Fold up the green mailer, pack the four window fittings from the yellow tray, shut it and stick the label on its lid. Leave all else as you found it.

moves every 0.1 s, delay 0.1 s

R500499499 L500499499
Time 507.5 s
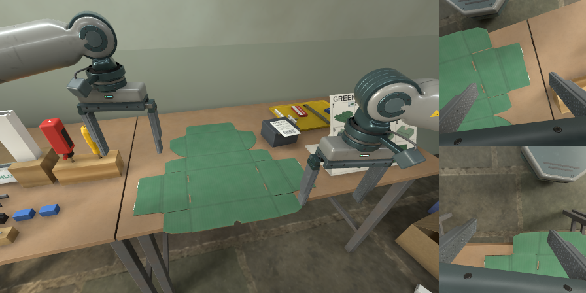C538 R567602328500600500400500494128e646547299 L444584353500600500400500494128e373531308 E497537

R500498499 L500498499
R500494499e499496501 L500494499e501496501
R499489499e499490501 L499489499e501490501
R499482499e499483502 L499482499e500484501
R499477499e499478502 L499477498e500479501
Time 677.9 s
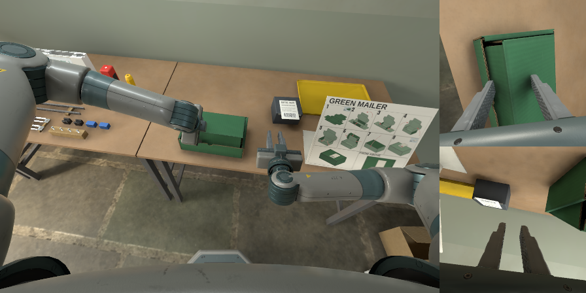C557 R551647363513537592401510510026e625613296 L481661373507589546514454588066e400564334 E500556

R516487515489480472500e529449511 L499503494477500503500
R516489514489480472500e527450508 L499503494477500503500
R516491515489480472500e523451507 L499504495477500504500
R518493516489480473500e521451505 L500504496477500503500
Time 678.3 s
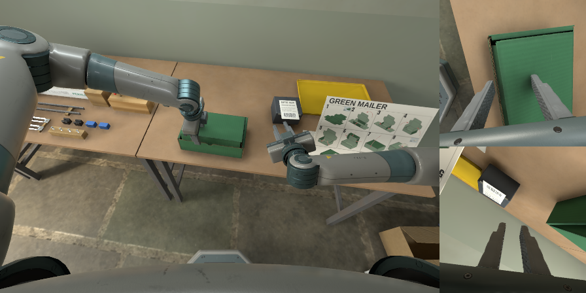C557 R556643368504545589411542484026e634596299 L480662371503598521515479597066e404558336 E500556

R519496517489480473500e518453504 L500505497479500503500
R520499518489480473500 L500507497483500502500
R522502519489480472500 L500508498487500502500
R523504520489480472500 L500509498490500502500
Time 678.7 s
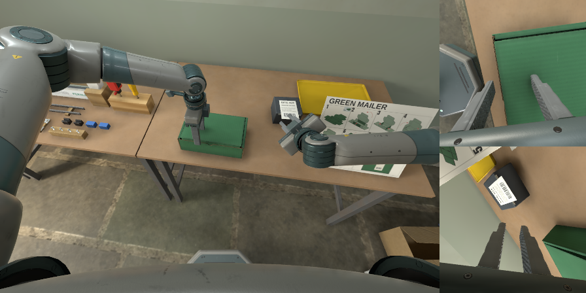C557 R563643374500555583435563458026e640581300 L480664371500600497515503599066e411559338 E500556

R524506520489480472500 L500506499494500501500
R525507520489480473500e501465509 L500501499
R526508521489480473500 L500485498e500491501
R525507521490481474500 L498468499e496481501
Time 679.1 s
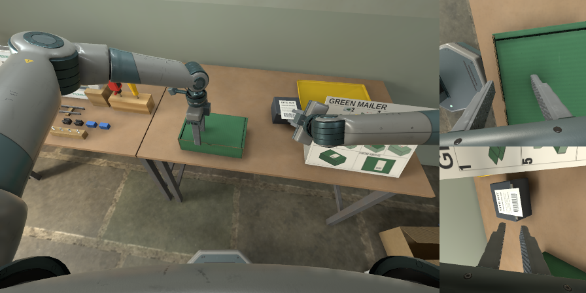C557 R571645382501565576471573438026e643569302 L480665371499599490515510598066e414562339 E500556

R517504514493486481500 L492454504501500500500e489470499
L484453509502500500500
R501499500 L473463517504500500500
L465475523505500499500
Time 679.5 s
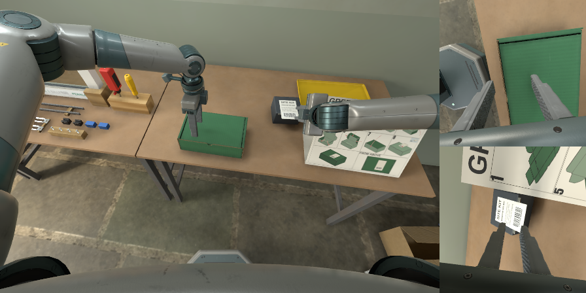C557 R577647386504570571496571430026e642560304 L477651372499600492515508599066e410553338 E500556

L458485529506500499500
L458490529506500499500
L470494520505500499500e484497494
L484496510
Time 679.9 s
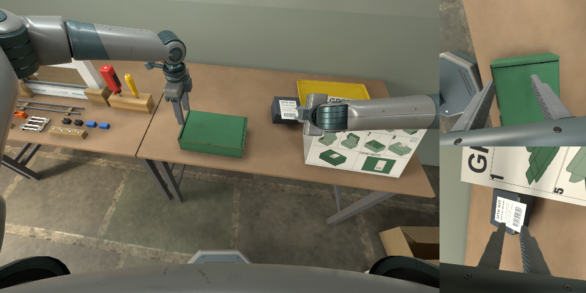C557 R577647386504571571496571430026e642560305 L464646382500600498515502599066e401550335 E500556

hold
hold
hold
R499513504504500500500
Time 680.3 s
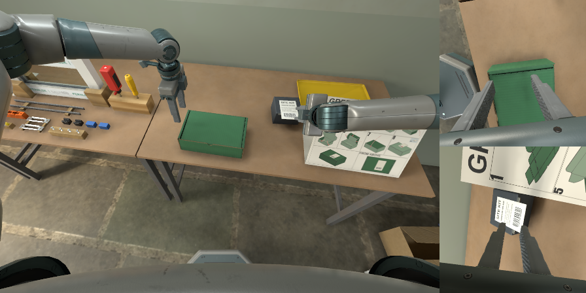C557 R577647386504571571496571430026e642560305 L462646384500600500515500599066e398549334 E500556

R499526510508500499500
R500538514511500499500
R500538516512500499500
R500534517510500500500
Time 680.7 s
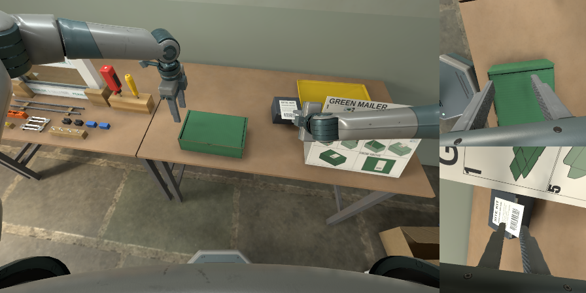C557 R577656390505564576496576436026e640568306 L462646384500600500515500599066e399549334 E500556

R500527519508500500500e485526508
R500519521
R500511522
R500501518
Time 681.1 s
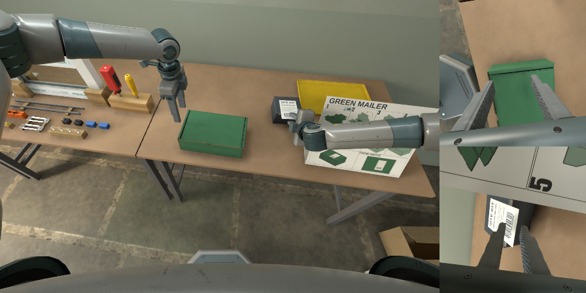C557 R577666397505558582496582442026e635577307 L462645384500600500515500599066e399548334 E500556

R500491513
R500488506
hold
hold
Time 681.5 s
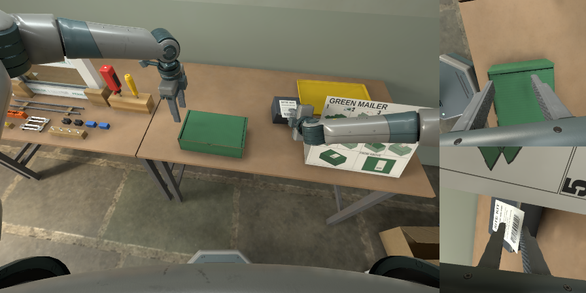C557 R577664401505558582496582442026e634577309 L462645384500600500515500599066e399548334 E500556

hold
hold
R500499500500500500474
hold
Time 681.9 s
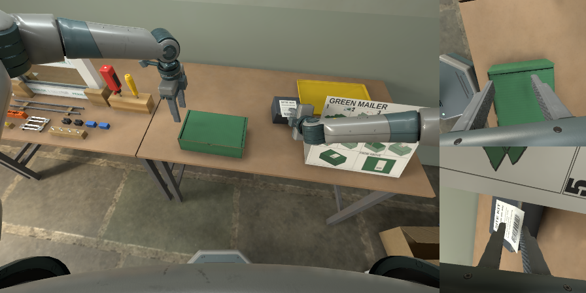C557 R577664401505558582496582442024e634576309 L462645384500600500515500599066e399548334 E500556

hold
hold
hold
hold
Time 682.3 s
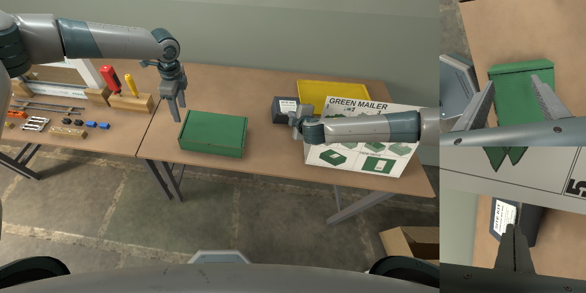C557 R578664402505558582496582442000e634576309 L462645384500600500515500599066e399548334 E500556

R499485498 L500499499500500500461
R499470496
R499453491e512472496 L499499498
R496447485e512471495
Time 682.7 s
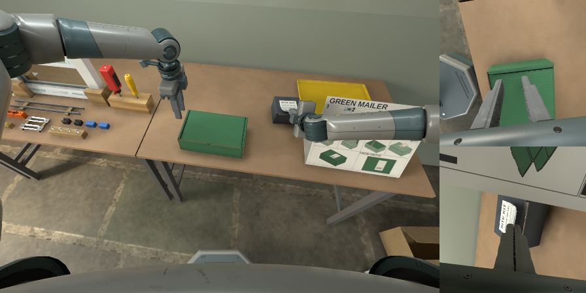C557 R577658401505558581496582442000e635574309 L462646384500600500515500599027e399548334 E500556

R484447482501500499500e506472501
R469455480501501499500
R452470480502502499500
R441484482e463509533
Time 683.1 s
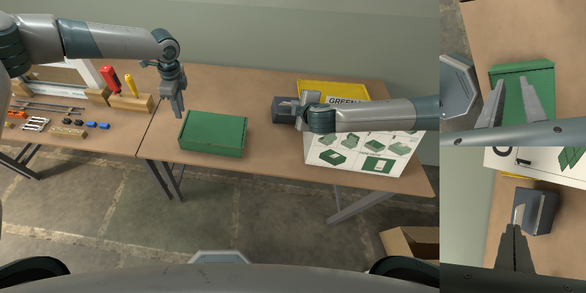C557 R571641395505557582497582443000e638565309 L462645384500600500515500599027e398548334 E500556

R434493483502502500500e453516538
R432497484502502500500e446516540
R432498483502503500500e442520538
R432498483502503500500e437520536
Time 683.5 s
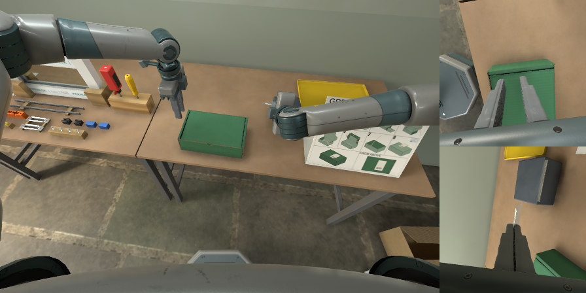C557 R550639390507555583495583445000e625569320 L462646384500600500515500599027e399548334 E500556

R433498483502503500500e435520532
R433498484503503500500
R433498484
R433499484502502499500e429520519
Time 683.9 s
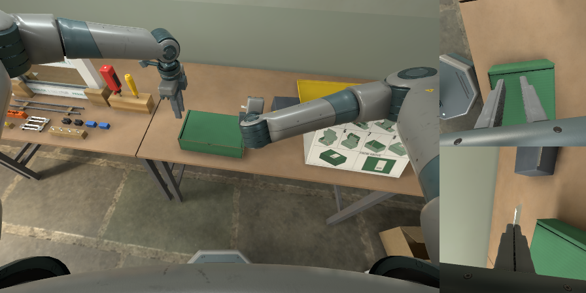C557 R527639384510553584493585447000e603575331 L462646384500600500515500599027e399548334 E500556

R434498484502502499500e428517515
R435500484503503499500e427517511
R441509485506502499500e432522504
R451520487509502499500 L504500500
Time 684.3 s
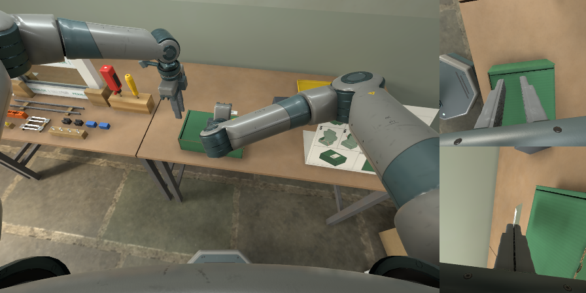C557 R504639379513551585493586450000e579582337 L462646384500600500515500599027e399548334 E500556

R469534491513501498500 L519504504
R485542494514500498500 L536510508
R496541493511499499500 L549515511500501501500
R500533492507499500500e489525488 L553517512e554517516
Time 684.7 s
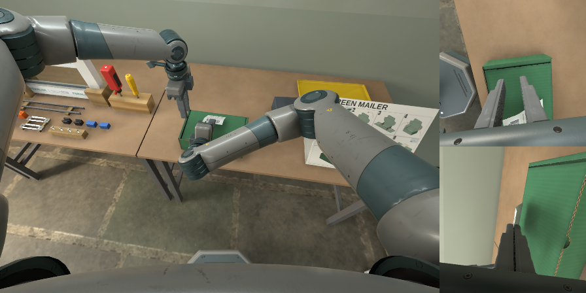C557 R494650377516538591494593463000e561593334 L469648386500600500515500599027e404550336 E500556

R499525490e492517491 L550517510e551516513
R499521491e493513493 L544518506e545517509
R499514493 L537520501e537519505
L531521497e531517503
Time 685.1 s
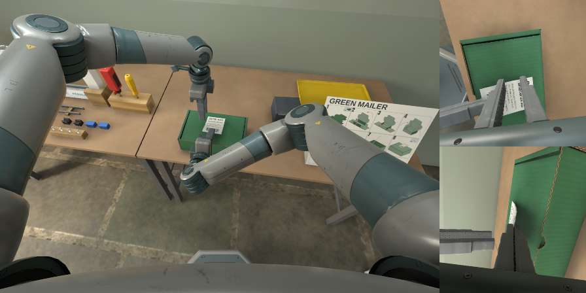C557 R493660374515534593494594467000e557601330 L485654389499600499516501599027e421556340 E500556

R500501498 L520515496e521513502
R501500499 L510507497
hold
hold
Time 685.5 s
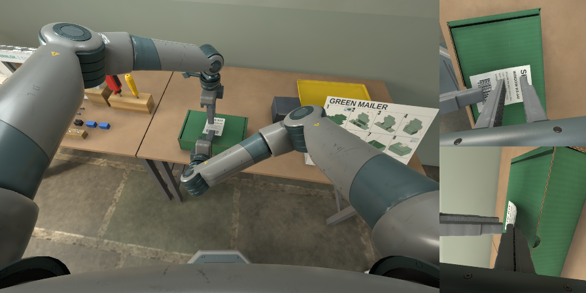C557 R493661373515534593494594466000e556602330 L492659388499600500516501599027e428560341 E500556

L500499499
R500499499500500500514
hold
hold
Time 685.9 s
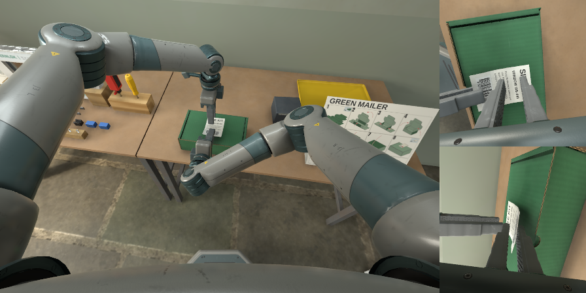C557 R493661373515534593494594466014e557602330 L492659388500600500516500599027e429560342 E500556

hold
L500500499
L500507499
R500498497500499500500 L500515498
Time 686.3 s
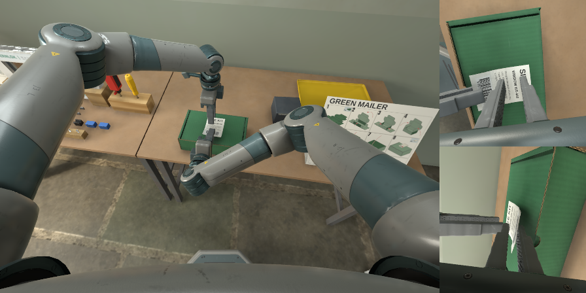C557 R493661373515534593494594466014e557602330 L492660388500600500516500599027e429560342 E500556

R499497489500493502500 L500521498
R500494480500486505500 L500521498
R510491476499481508500 L500515499
R522487477497480510500
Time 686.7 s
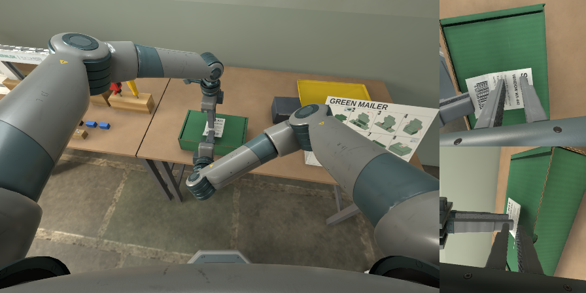C557 R493660369505535594495594466014e560601330 L492666388500600500516500599026e430564341 E500556

R535485482494480511500e585476499
R542483485492480511500e596470492 L500506498
R545481485491481510500e600463486 L500498498
R543480485492482510500e592456482 L502491497
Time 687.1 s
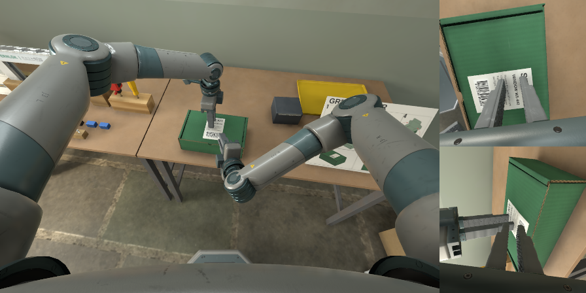C557 R504655364479540589492590458014e585594331 L492666389500600500516500599026e430565342 E500556

R530485488494487507500 L513490496
L522492495
R503496496 L521504494
L511514496
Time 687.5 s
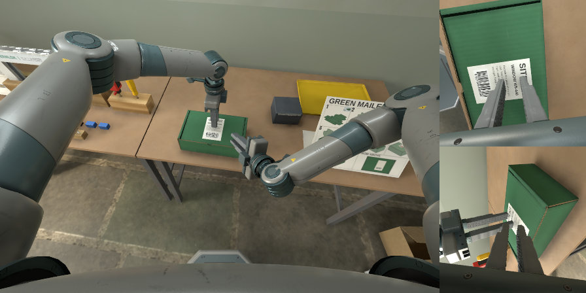C557 R513651360463544582492587451014e609582326 L496664387500600500516500599027e431563342 E500556

L502514499
L499506500
L499498499e502498500
L499490496
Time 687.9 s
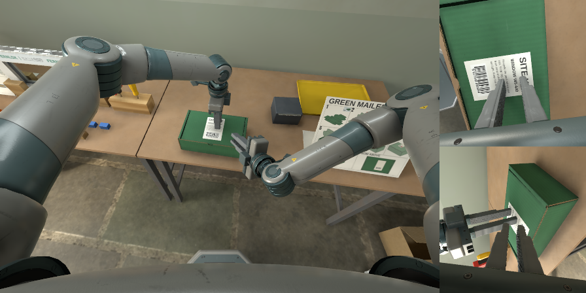C556 R513651360463543582492587451014e610582327 L498666388500600500516500599026e434566342 E500556

L496489481
L494492466
L493504466
L496513480
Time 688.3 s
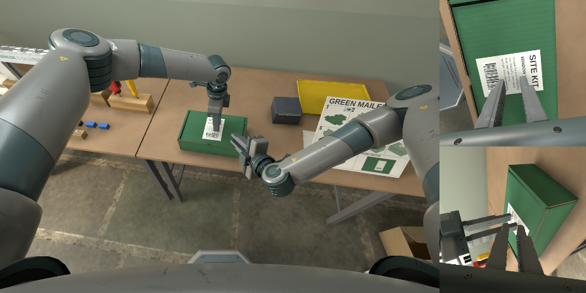C557 R513651360463544582492586450014e609582325 L497664380499600500516500599027e430562341 E500556

L498513493
L500507499
L500497499e501497500
L497489499e499492501
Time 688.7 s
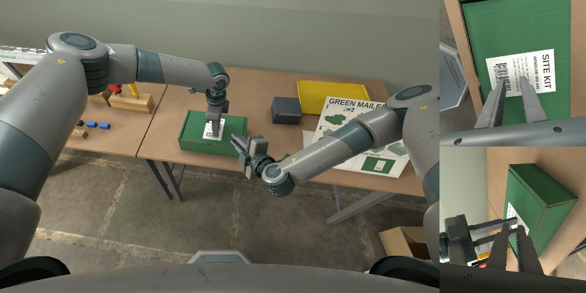C557 R513651360463544582492587451014e609582326 L497666378500600500516500599026e428564342 E500556

L487488501e491491500
L477492503
L478505502
L486514500
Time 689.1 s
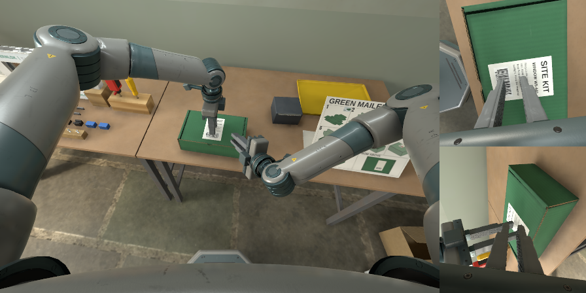C557 R513651360463544582492586450014e609582326 L492664379500600500516500599027e425561341 E500556

L495514499
L499505500
L500491499
L500478499
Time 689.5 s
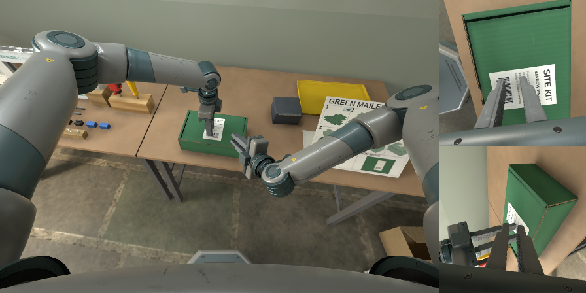C557 R513651360463544582492587451014e609582326 L490666379500600500516500599026e423563341 E500556

L500476499
L499483499
hold
hold
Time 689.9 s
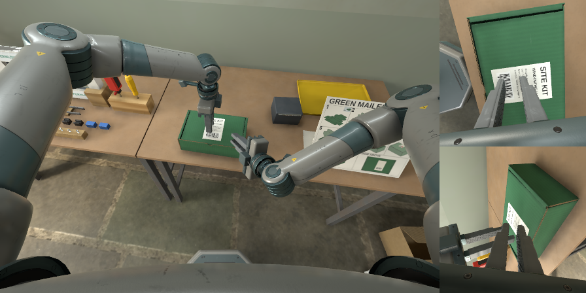C557 R513651360463544582492587450014e609582326 L490660379500600500516500599027e422559341 E500556

L500499499
R500496499500500500540 L498496499500500500540
R500480499500500500540e511498495 L489482498500500500540e490487499
R500464499500500500540e515490495 L477467497501500500539e477476497
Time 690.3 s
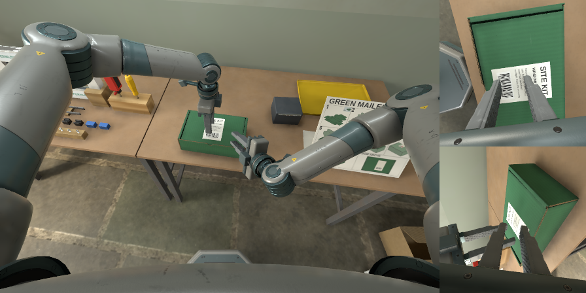C557 R513650360463544582492586450041e609582326 L490660379500600500516500599056e422559341 E500556

R500466499500500500526e512489497 L464459496e465471493
Re505490500 L455460495e458474488
R499493499 L449467495e455478486
L446472496e455482484
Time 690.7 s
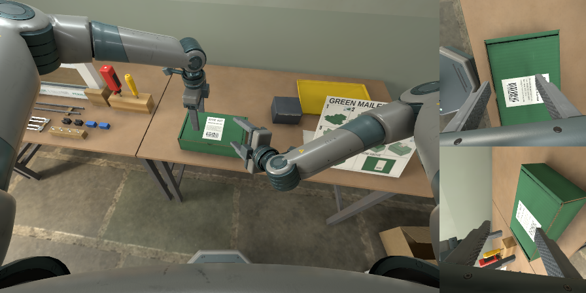C557 R513641360463544582492586450080e613579325 L478647378500600501516499599080e411549339 E500556

L445475495e454485481
L444476494499500500500e456487480
L444476494e457488478
L448477494e461490478
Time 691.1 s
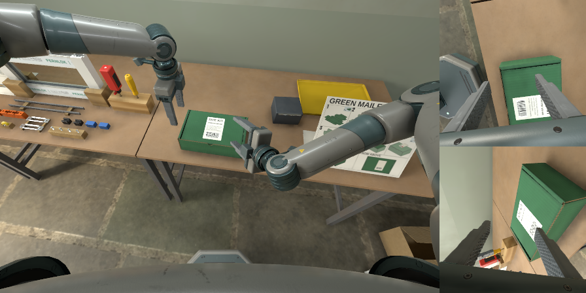C557 R513641360463544582492586450080e614579325 L459638376500600501516499599080e394543332 E500556

L463484496e474492484
L481491497e489497493
hold
hold
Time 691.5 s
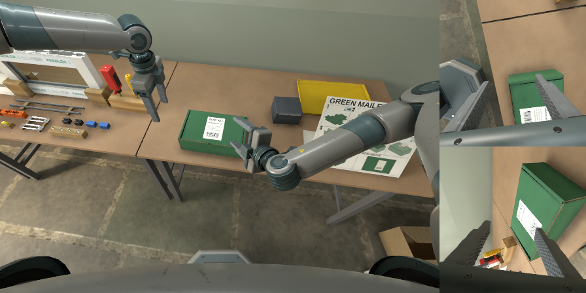C557 R514641360463544582492586450080e614579325 L448633376500600500516500599080e384540326 E500556

hold
hold
hold
hold
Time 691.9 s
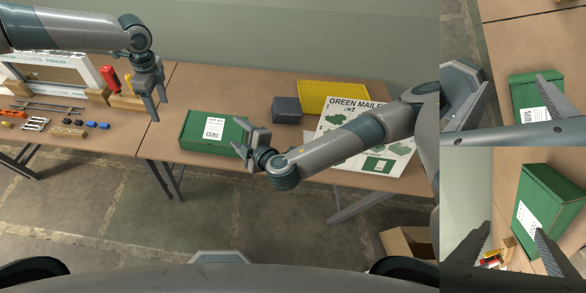C557 R513641360463544582492586450080e614579325 L448633375500600500516500599080e383540325 E500556

hold
hold
hold
hold
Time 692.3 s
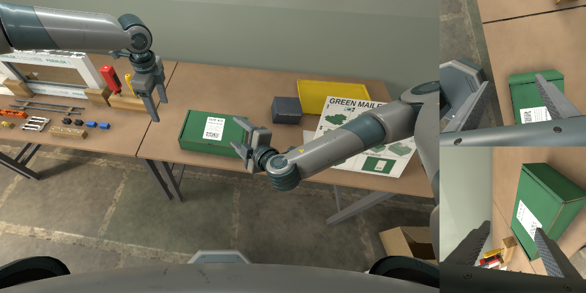C557 R513641360463544582492586450080e614579325 L448633375500600500516500599080e383540325 E500556

hold
hold
hold
hold
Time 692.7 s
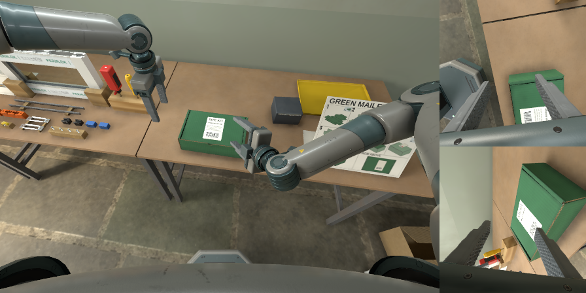C557 R513641360463544582492586450080e614579325 L448633375500600500516500599080e383540325 E500556

done
